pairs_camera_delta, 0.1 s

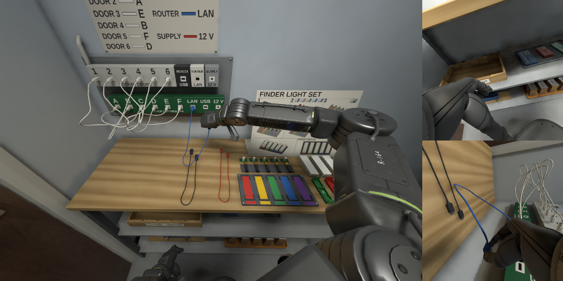R -8 -61 624, 1 8 100, -100 -1 1, 4, tips 13 27 104, 13 50 105, 6 38 52, -8 35 47, -18 35 43. L -103 443 507, 39 76 53, 28 45 -85, 81, tips 13 10 103, 18 -89 104, 3 -90 105, -11 -90 102, -24 -88 86. Base. Head -24 40. Camera 1327, 0 -76 -64

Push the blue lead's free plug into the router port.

R: position x=-1 y=-50 z=-46 rotation rx=-0.2 ry=-0.4 rz=-0.2 grip=-4 thumb thumb_x=+1 thumb_y=+10 thumb_z=-3 index index_x=+2 index_y=-9 index_z=-3 middle middle_x=+0 middle_y=+0 middle_z=+0 ring ring_x=+0 ring_y=+0 ring_z=+0 little little_x=+0 little_y=+0 little_z=+0 | L: position x=+0 y=+0 z=+0 rotation rx=+0.0 ry=+0.1 rz=-0.1 | base forward=+0 left=+0 turn_left=+0.0 | head pan=+0.1 tilt=+0.0
